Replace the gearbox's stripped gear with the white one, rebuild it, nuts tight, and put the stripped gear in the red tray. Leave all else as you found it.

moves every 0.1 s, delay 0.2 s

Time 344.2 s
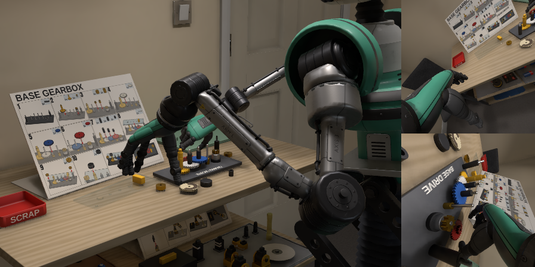C516 R492636671463581546422500438036t516512613i515584617m506543574r490541566l479539559e599557685 L475601525500600500580500440096t515512623i521394624m504394625r487393622l472396602e556600480

Rt500503498i501491496
Rt500505499i500497499
Rt500502500i500497500
hold
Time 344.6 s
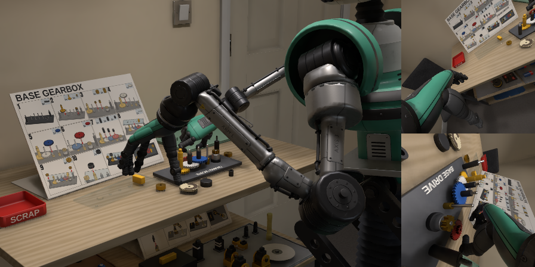C516 R492635671463581546422500438022t516520606i517572607m506543574r490541566l479539559e599557685 L475601525500600500580500440096t515512623i521394624m504394625r487393622l472396602e556600480

Ri500500501
Ri500497499r500500499
Rt500499500i500499500r500499500
Rt500501499i500497499
Rt500501500i500501500
hold
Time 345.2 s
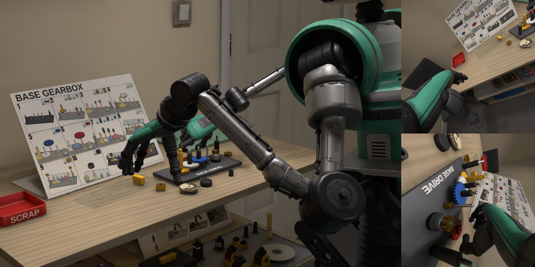C516 R492636671463581546422500438018t517524606i517570607m506543574r490540566l479539559e599557685 L475601525500600500580500440096t515512623i521394624m504394625r487393622l472396602e556600480

hold
R499504502501503501500
R498507505502505501500
R499510506502506501500
R498509506501505502500
R499511504501504501500
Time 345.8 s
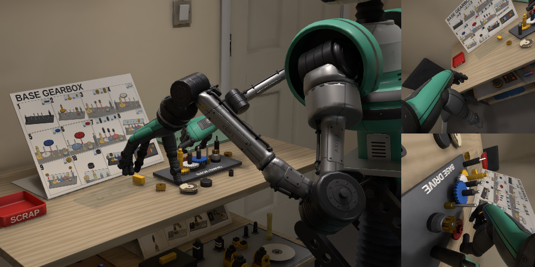C516 R491638672465580550419501442019t517524606i517571607m506543574r490540566l479539559e600562684 L475601525500600500580500440096t515512623i521394624m504394625r487393622l472396602e556600480

R500510501
hold
R500502500
hold
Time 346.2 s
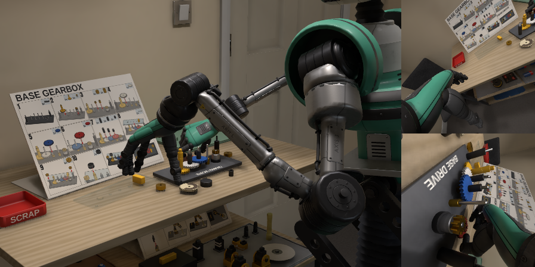C516 R491642673467579551417501445019t517524606i517571607m506543574r490540566l479539559e600566683 L475601525500600500580500440096t515512623i521394624m504394625r487393622l472396602e556600480

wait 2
R501500500
R501501500
hold
R500501500
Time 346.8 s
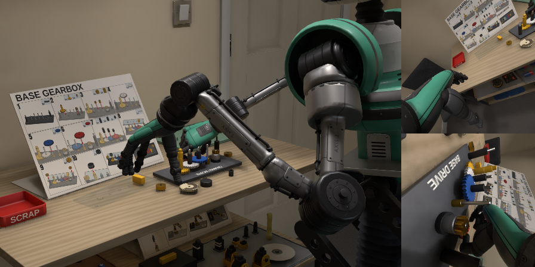C516 R491642673466579551417500445019t517524606i517571607m506543574r490540566l479539559e600566683 L475601525500600500580500440096t515512623i521394624m504394625r487393622l472396602e556600480

hold
R500501500
R500501500
R500501500
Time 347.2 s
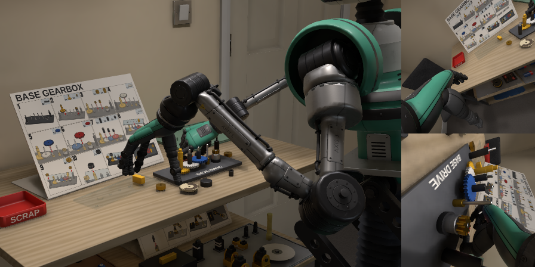C516 R491643674466579551417500445019t517524606i517571607m506543574r490540566l479539559e600566683 L475601525500600500580500440096t515512623i521394624m504394625r487393622l472396602e556600480

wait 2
Rt501505500i501495500
hold
R500500500
Ri500495500
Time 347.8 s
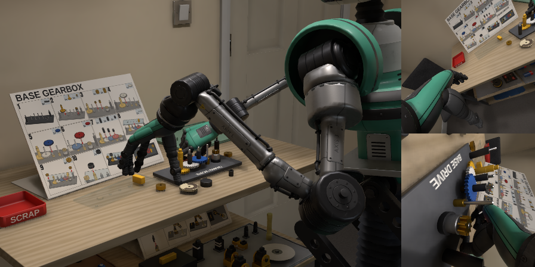C516 R491643674466579551417500445015t517526606i517569607m506543574r490540566l479539559e600566683 L475601525500600500580500440096t515512623i521394624m504394625r487393622l472396602e556600480

hold
R500501500t500501500i500496500
Rt500502500i500495500
Rt500503500
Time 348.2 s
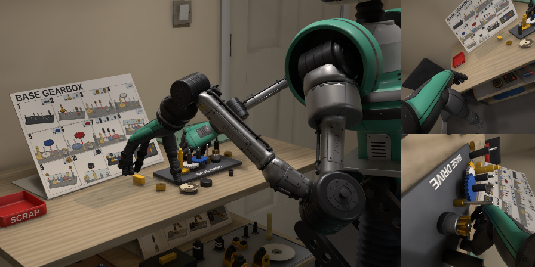C516 R491643673466579551417500445010t517529606i518563608m506543574r490540566l479539559e599567683 L475601525500600500580500440096t515512623i521394624m504394625r487393622l472396602e556600480

R501501500t500504500i500495500
Rt500500499i500499500
Rt501502498i501497498m500500498r500501498l500500499
Rt501503498m500500497r500500497l501500497
Ri501496499
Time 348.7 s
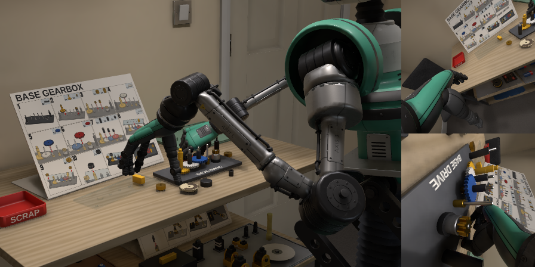C516 R491643673466579551417500445007t517530606i518561608m506543573r490540566l478539559e600567683 L475601525500600500580500440096t515512623i521394624m504394625r487393622l472396602e556600480

Rm500500497r500500497
Ri500496499m500500497r500500497l501500498
Rm500500497l500500498
Rm500500497r500500497l500500498
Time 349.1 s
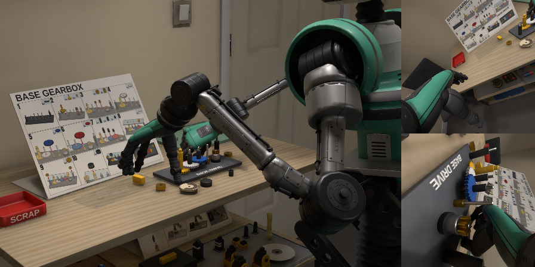C516 R491643673466579551417500445005t518532606i518561608m506543568r491540561l479539555e600567683 L475601525500600500580500440096t515512623i521394624m504394625r487393622l472396602e556600480

hold
Rt500502499m500500497l500501498
Rm500501498r499501498
hold
R500499500
R500497500r500502499l500501499
R499494501
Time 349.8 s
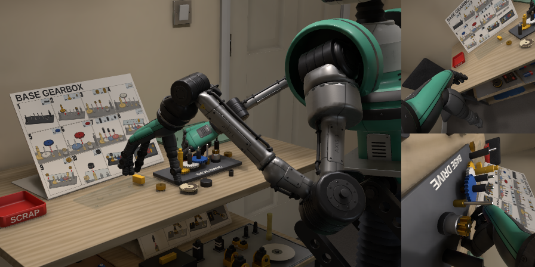C516 R492643673466579551417500445006t518532606i518561608m506544565r490541558l479540553e600567683 L475601525500600500580500440096t515512623i521394624m504394625r487393622l472396602e556600480

R500491501t500500499i501497498m500500501r500501501l500501500
R500490500m500500502l501500502
R500490500r500499502
R500492500m500500502
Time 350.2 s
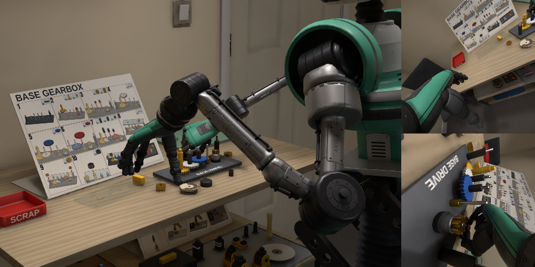C516 R491640673466579551417500445006t518531606i518561608m506544566r490542558l478541553e600565684 L475601525500600500580500440096t515512623i521394624m504394625r487393622l472396602e556600480

hold
hold
hold
R501498502496502499500
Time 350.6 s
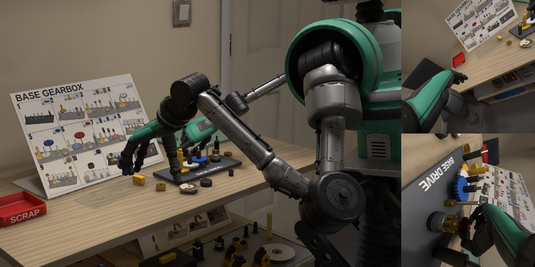C516 R491638673466579551417500445006t518531606i519560607m506544568r490541560l479541554e600564684 L475601525500600500580500440096t515512623i521394624m504394625r487393622l472396602e556600480

R503496504492504496500
R505495507488507494500
R506495508485509493500
R507495509484509492500
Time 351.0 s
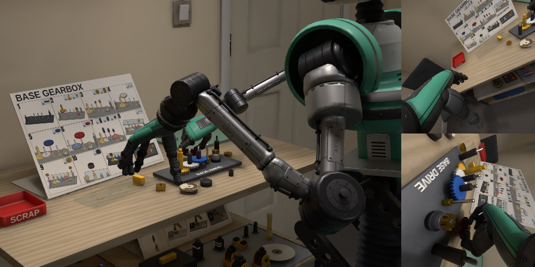C516 R493637675473585545414499450006t518531606i519560607m506544568r490541560l479541554e600560685 L475601525500600500580500440096t515512623i521394624m504394625r487393622l472396602e556600480

R506494510484509492500
R507495509483509491500
R507496509483509492500
R509496510483510494500
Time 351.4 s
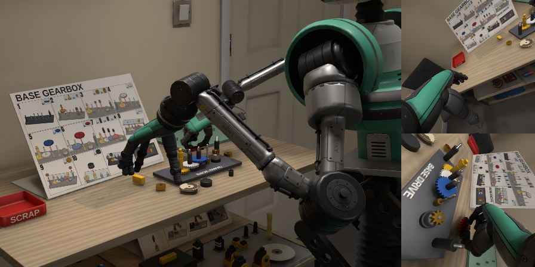C516 R496636678487596527408498462006t518531606i519560607m506544568r490541560l479541554e599555685 L475601525500600500580500440096t515512623i521394624m504394625r487393622l472396602e556600480

R511497511483510496500
R513498513483511498500
R515499514483511500500
R517499515483511500500
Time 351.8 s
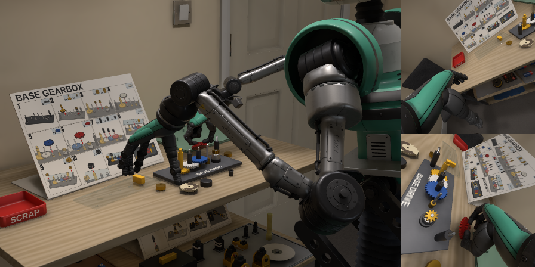C516 R501634681495600504403496476006t518531606i519560607m506544568r490541560l479541554e604557687 L475601525500600500580500440096t515512623i521394624m504394625r487393622l472396602e556600480

R517500515483511501500
R516501515483512501500
R517501514483512501500e519508503
R517501514483511501500
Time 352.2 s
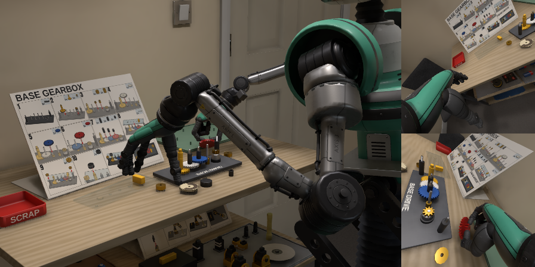C516 R507634687492598481401491494006t518531606i519560607m506544568r490541560l479541554e613562689 L475601525500600500580500440096t515512623i521394624m504394625r487393622l472396602e556600480

R517501514483511501500
R517502514483511500500
R517501514484512501500
R517502513483512501500
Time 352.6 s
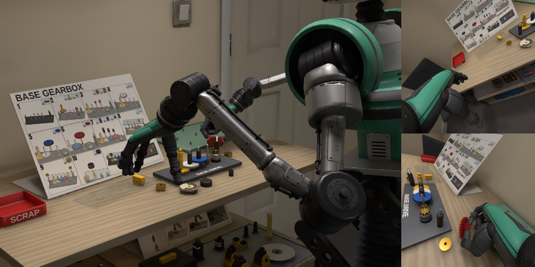C516 R514635691486591460401490512006t518531606i519560607m506544568r490541560l479541554e621566689 L475601525500600500580500440096t515512623i521394624m504394625r487393622l472396602e556599480

R517502514483511501500
R517502514483511501500
R517502513484511501500
R516502513484511501500
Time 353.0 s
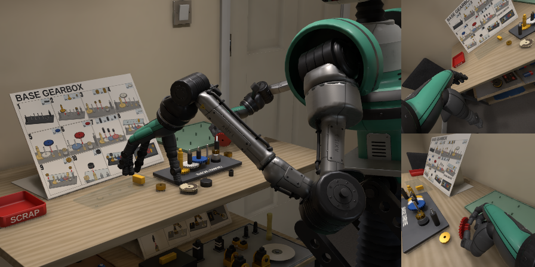C516 R521635696476578443405493530006t518531606i519560607m506544568r490541560l479541554e628570689 L475601525500600500580500440096t515512623i521394624m504394625r487393622l472396602e556599480

R514503511486509501500
R510506507490506500500
R506508504495504500500e504510497
Re502508497
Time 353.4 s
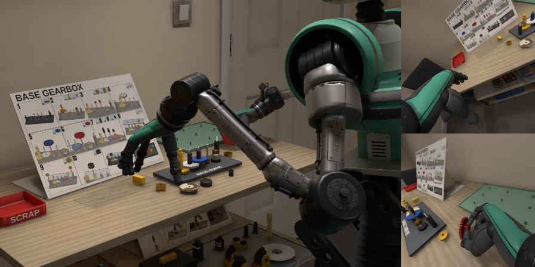C516 R526636700467566433410499543006t518531606i519560607m506544568r490541560l479541554e632573688 L475601525500600500580500440096t515512623i521394624m504394625r487393622l472396602e556599480

hold
hold
hold
R500501500499500500500
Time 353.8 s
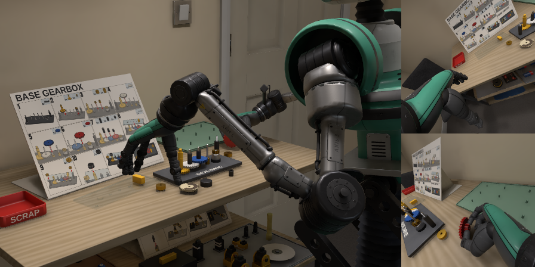C516 R527637701466565432410500544006t518531606i519560607m506544568r490541560l479541554e633575687 L475601525500600500580500440096t515512623i521394624m504394625r487393622l472396602e556599480

R500501500497500501500
R500502500495500502500
R500503500496500502500
R500503500e498509497
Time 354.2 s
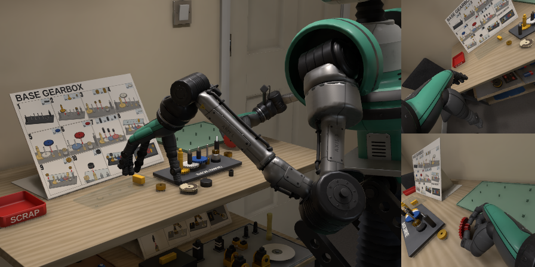C516 R527638700465561429410500544006t518531606i519560607m506544568r490541560l479541554e632576686 L475601525500600500580500440096t515512623i521394624m504394625r487393622l472396602e556599480

R500502500e500508497
R500503500e500507497
R500502500e499505498
R500503500e499505498
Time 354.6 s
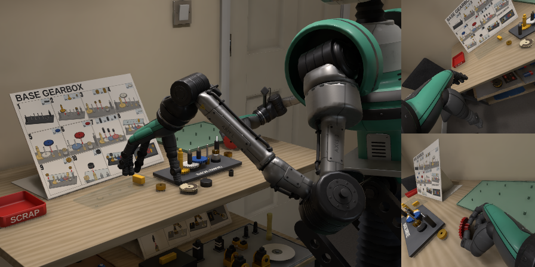C516 R527639701465561429410500544006t518531606i519560607m506544568r490541560l479541554e631579685 L475601525500600500580500440096t515512623i521394624m504394625r487393622l472396602e556600480

R500503500
R500503500
R500500500
hold
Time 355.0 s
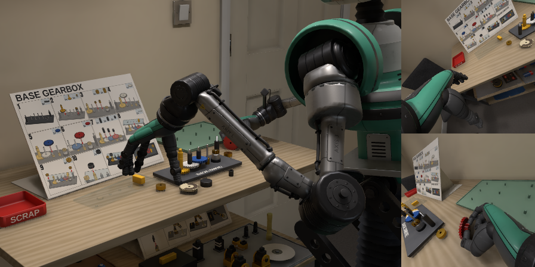C516 R527640701465561429410500544006t518531606i519560607m506544568r490541560l479541554e631581684 L475601525500600500580500440096t515512623i521394624m504394625r487393622l472396602e556600480

hold
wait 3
Rt499501500r500500501
Rt499500500i500499500
Rt500499500i500501500r500500499
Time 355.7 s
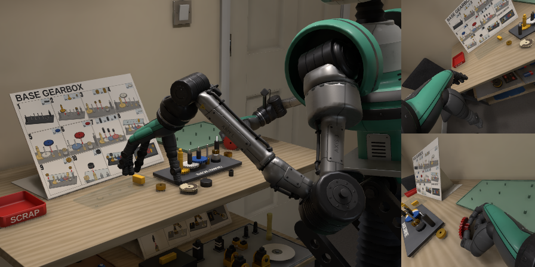C516 R527640701465561429410500544006t518531606i519560607m506544568r490541560l479541554e631581684 L475601525500600500580500440096t515512623i521394624m504394625r487393622l472396602e556600480

Rr500500499
Rt500498500i500502500
Rt500497500i500503500
Rt500495501i500506500
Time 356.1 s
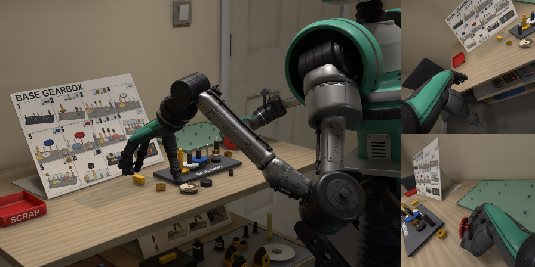C516 R527640701465561429410500544008t518530606i518562607m506544568r490541559l479541554e631581684 L475601525500600500580500440096t515512623i521394624m504394625r487393622l472396602e556600480

Rt500495500i499507500m500500503r500500502l500499502
Rt499497500m500499505r500499505l500498503
Rm500499505
R501499500r500499504l500499503
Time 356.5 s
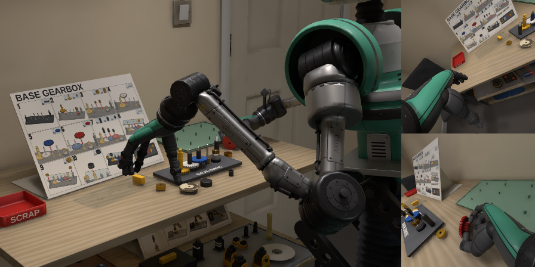C516 R527640701465561429410500544016t518525606i518568608m506544569r490541561l479540555e631581684 L475601525500600500580500440096t515512623i521394624m504394625r487393622l472396602e556600480

R502497502m500500502
R503494505
R503492507l500500501
R503492507
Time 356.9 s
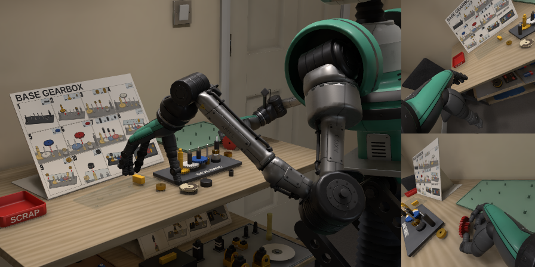C516 R527639701465561429410500544017t517525606i517570608m506543573r490540565l479539559e632580685 L475601525500600500580500440096t515512623i521394624m504394625r487393622l472396602e556600480

R502489505
R502485503
R501483502
R501484502
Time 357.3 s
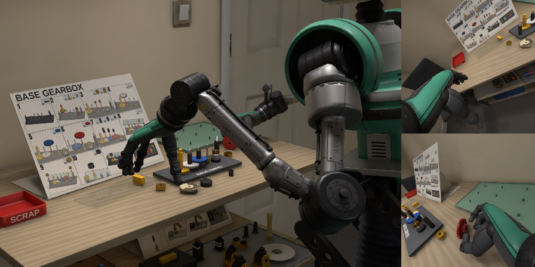C516 R528635703465560429410500544017t517525606i517570608m506543574r490540565l478539559e633578685 L475601525500600500580500440096t515512623i521394624m504394625r487393622l472396602e556600480

R500489501
hold
R500499500
hold
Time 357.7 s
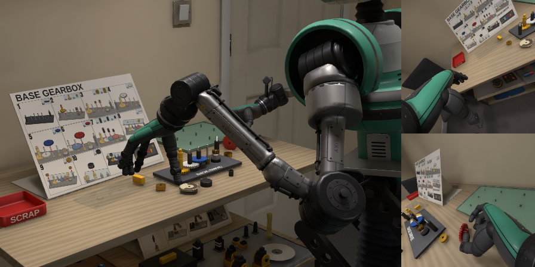C516 R528630704465561429410500544017t517525606i517570608m506543574r490540565l478539559e634576686 L475601525500600500580500440096t515512623i521394624m504394625r487393622l472396602e556600480

hold
Rt501498503i499502504
Rt501491512i497512513
Rt502477518i497525517
Rt498469514i499528512
Rt500473506i501522503
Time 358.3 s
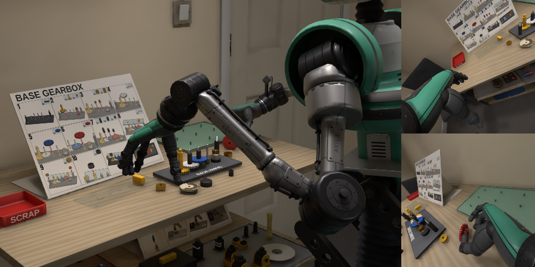C516 R528630704465561429410500544033t518515618i514583621m506543574r490540565l478539559e634576686 L475601525500600500580500440096t515512623i521394624m504394625r487393622l472396602e556600480

Rt497486499i501511498
Rt498494498
hold
Ri500503499
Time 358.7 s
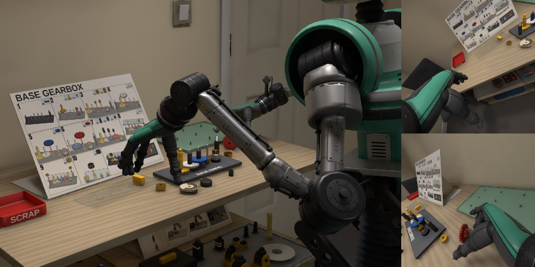C516 R528630704465561429410500544069t516489623i515603625m506543574r490540565l478539559e634576686 L475601525500600500580500440096t515512623i521394624m504394625r487393622l472396602e556600480

hold
hold
hold
R500498499504499498500t500508502i500498501
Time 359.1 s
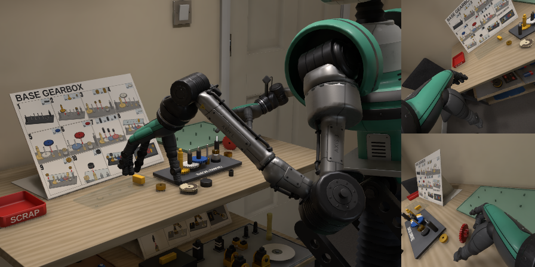C516 R528630704465561429410500544071t515488623i515604624m506543574r490540565l478539559e634576686 L475601525500600500580500440096t515512623i521394624m504394625r487393622l472396602e556600480

R500496499509499496500t500513502i500492501
R499494499513499493500t500517501i500488501
R499493498516499492500i500487500
R498493497518499492500t500501500i500498500
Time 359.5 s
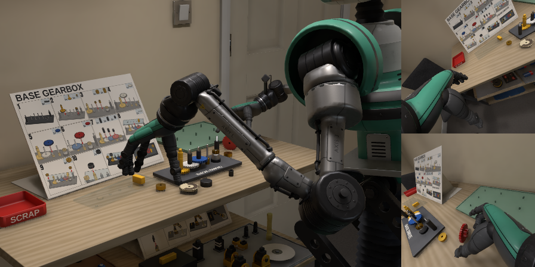C516 R528629704469570435410501543055t515500625i515596626m506543574r490540565l478539559e636573688 L475601525500600500580500440096t515512623i521394624m504394625r487393622l472396602e556600480

R498493496518500492500t500507500i500491500m500500498r500501498l501501498
R497493494518500492500t500502500i500499500m500500501r500500501l501500500
R497493493518500492500t500508500i500495500m500500499r500501500e499479505
R497494492518499491500t500499500i500501500m500500501r500500502
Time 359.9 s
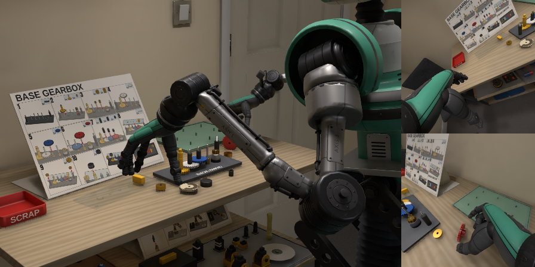C516 R528627703480588457410500543042t515508624i515587626m506543574r490540565l479539559e637565690 L475601525500600500580500440096t515512623i521394624m504394625r487393622l472396602e556600480

R497494493518499492500l500500501
R496495492518500492500
R496495493518500492500
R496495493518500491500
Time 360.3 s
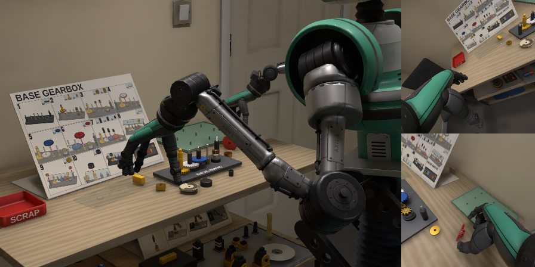C516 R527625701490597478410500543043t515507625i515587626m506543574r490540566l479539560e636559691 L475601525500600500580500440096t515512623i521394624m504394625r487393622l472396602e556600480

R496497493518500492500
R497499494519500492500
R498500495519500492500
R498501496518500492500
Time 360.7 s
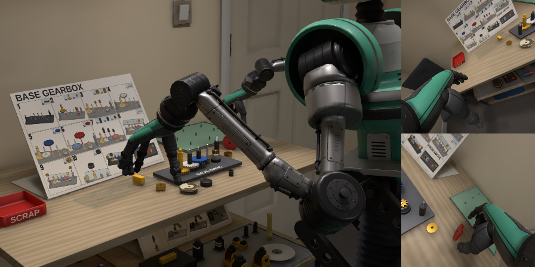C516 R526624699502600503410500543043t515507625i515587626m506543574r490540566l479539560e630558692 L475601525500600500580500440096t515512623i521394624m504394625r487393622l472396602e556600480

R498503496518500491500
R498504496518500491500e478499498
R498504497518500492500
R499504497518499492500
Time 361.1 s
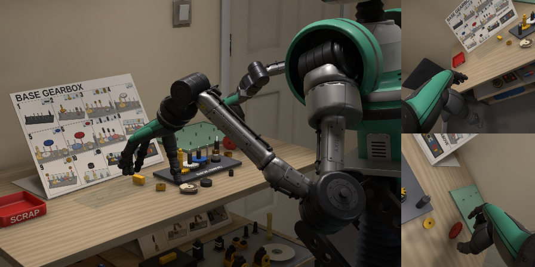C516 R526625699514595528410500543044t515507625i515587626m506543574r490540566l479539560e622559691 L475601525500600500580500440096t515512623i521394624m504394625r487393622l472396602e556600480

R499505497518500492500
R499505497518500491500
R499505497517500492500
R499505497515500493500
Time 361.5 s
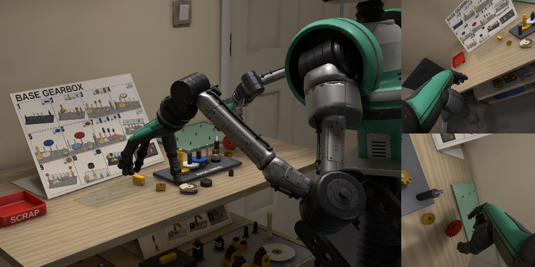C516 R525627699524583551410500543044t515507625i515587626m506543574r490540566l479539560e613560689 L475601525500600500580500440096t515512623i521394624m504394625r487393622l472396602e556599480

R499506498512500495500
R500509498
R501513499502500499500e492503497
R501510500e496501499
